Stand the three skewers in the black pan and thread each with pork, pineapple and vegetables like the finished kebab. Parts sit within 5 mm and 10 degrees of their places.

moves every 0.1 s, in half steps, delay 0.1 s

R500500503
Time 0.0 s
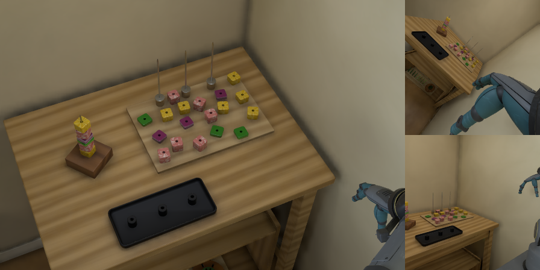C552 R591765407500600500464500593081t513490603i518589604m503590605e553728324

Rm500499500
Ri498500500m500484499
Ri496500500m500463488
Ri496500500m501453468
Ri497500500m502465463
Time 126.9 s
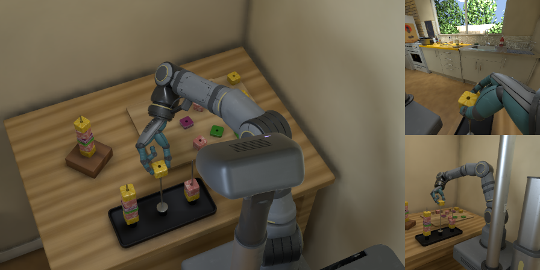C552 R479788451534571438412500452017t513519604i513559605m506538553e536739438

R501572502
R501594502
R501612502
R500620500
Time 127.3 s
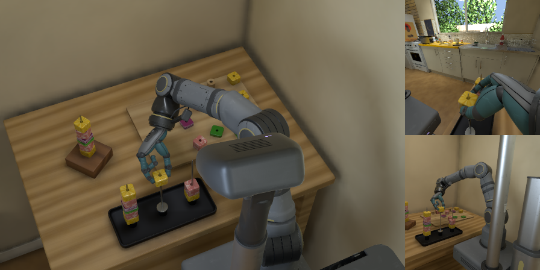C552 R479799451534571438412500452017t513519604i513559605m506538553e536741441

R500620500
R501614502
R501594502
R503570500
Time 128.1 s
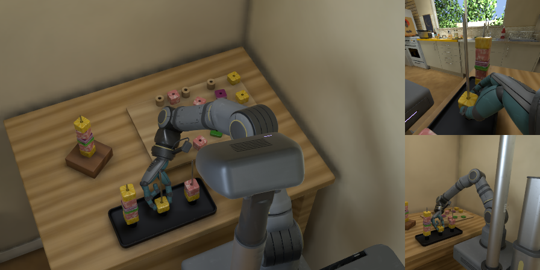C552 R479828451534571438412500452017t513519604i513559605m506538553e532750452

R501500502t500506499i501493499
Rt500502500i500498500
Rt500499500i500501500
R500498506500502500500t500499500i500501500
R491492526500508500500t500498500i500501500
R483486551500518500500t500498500i500502500
R494482582503538500500t500496500i500505500m500500501
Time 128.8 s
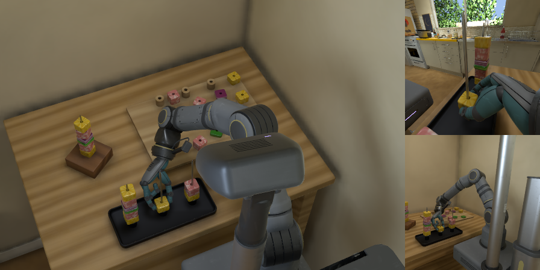C552 R479828452533571438412500453020t513517605i513561606m506538553e532750453

R513482605504556502500m500499504
R544486615506572500500i500502500m500498506
R568490616506578500500m500499506
R584494613506580500500m500500505
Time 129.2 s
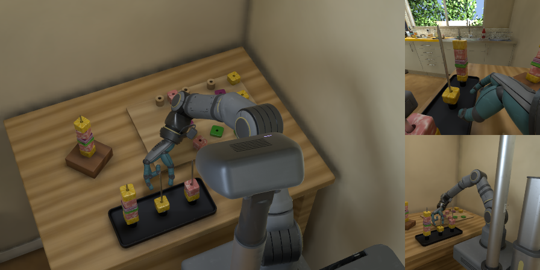C552 R479825467515572432402500478025t513513605i513566606m506537557e536751454

R588494609506580500500
R590494608506580500500
R588494606506582498500
R588496606506580498500m499500501
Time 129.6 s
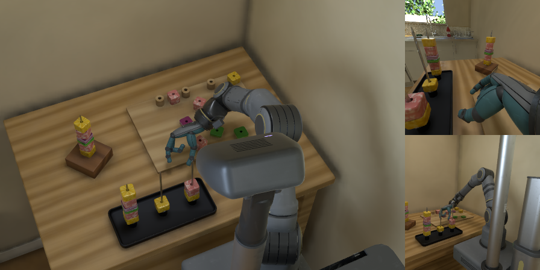C552 R491824485484574435403500523026t513513605i513565606m506537561e546747451

R586496603506576498500
R575496594504560499500
R562496579503540497500
R540498553502522499500
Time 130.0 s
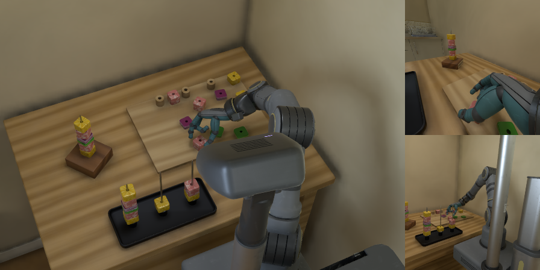C552 R504824502460576449421500562026t513513605i513565606m505537562e552745448

hold
hold
hold
hold
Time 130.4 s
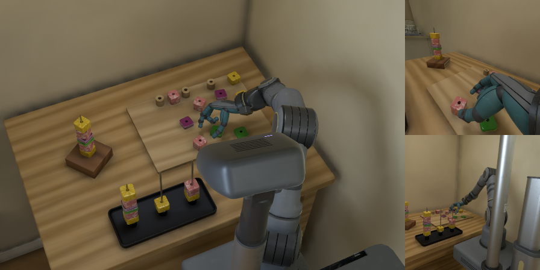C552 R509823509456577453427500569026t513513605i513565606m505537562e554746449

hold
hold
hold
R499500498
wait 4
R492506494
R484514487
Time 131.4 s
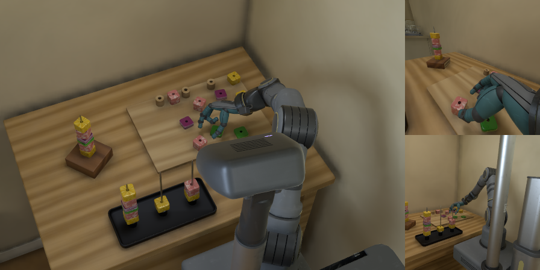C552 R509823509456577453427500569026t513513605i513565606m505537562e554746449

R474528482
R473538481
R480542486
R488540492
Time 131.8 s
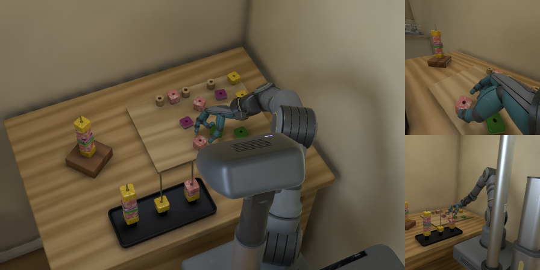C552 R506827506456577453427500569026t513513605i513565606m505537562e553746450

R495528497
hold
R500504500
hold
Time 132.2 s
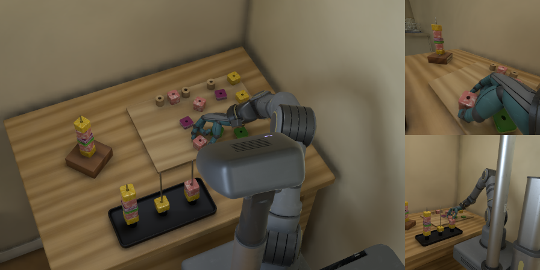C552 R504832505456577453427500569026t513513605i513565606m505537562e553748452

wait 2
Rt500503500i500496500
Rt500505500i500494500
Rt500505500i500494500
Rt500505500i500494500
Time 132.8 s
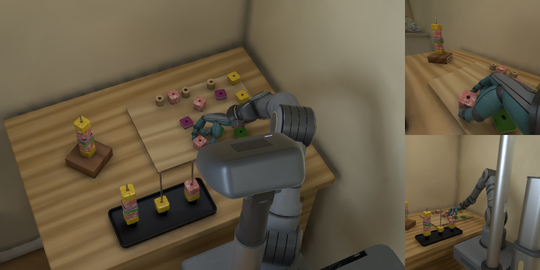C552 R504833505456577453427500569022t513515605i513562606m505537562e553748452

Rt500505500i500493500
Rt500502499i500496499
Rt500506499i501493498m500500498
Rt500509498i501492497m501500497
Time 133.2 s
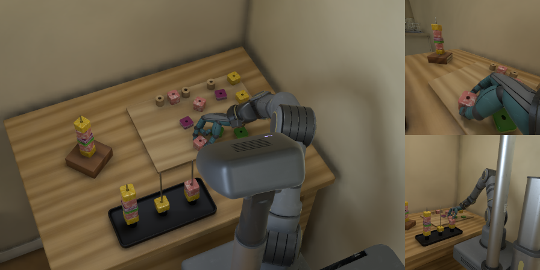C552 R504832505456577453427500569018t513517605i513559606m505537562e553748452

R500496500
R500476500t501510498i501492498m500500497
R500450500
R500412500500492500500m500500497
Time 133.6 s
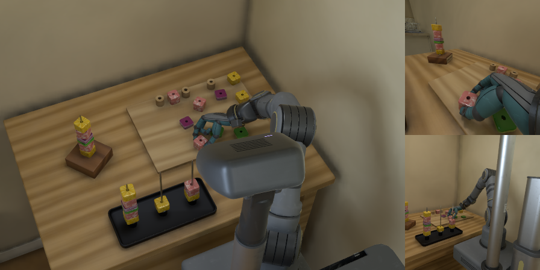C552 R504832505456577453427500569016t513518604i513558605m506537559e553747451

R497382497500482500500
R488358486500462500500
R478350469500444500500m500500498
R467356444499430498500
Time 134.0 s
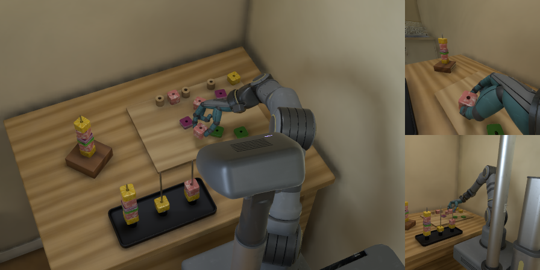C552 R504815504460577450422500562016t513519604i513558605m505537556e551743445

R457370419499424498500
R446388397497422500500t501508499m500501498
R438404382498422501500
R432424369498422501500
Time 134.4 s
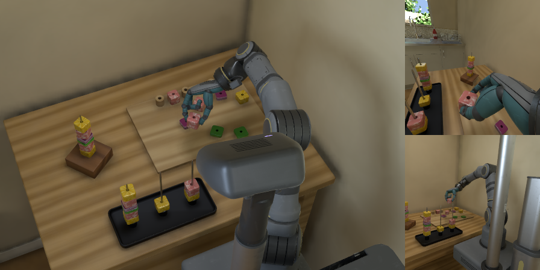C552 R498793493483577439404500527016t513519604i513558605m505537554e548740442

R430442360498422501500
R428464354497422500500
R429484356497428500500
R439498373498444501500
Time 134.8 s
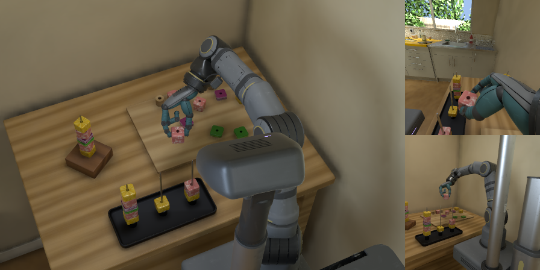C552 R488782471511577437401500483017t513518605i513558605m505538553e542738437

R452504398498464501500
R472504437
R485502468
hold
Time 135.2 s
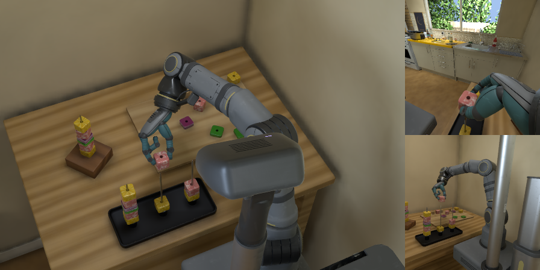C552 R480782452527577441409500459017t513518605i513558605m505538553e539736433

R499500498500500500500
hold
hold
R500512503
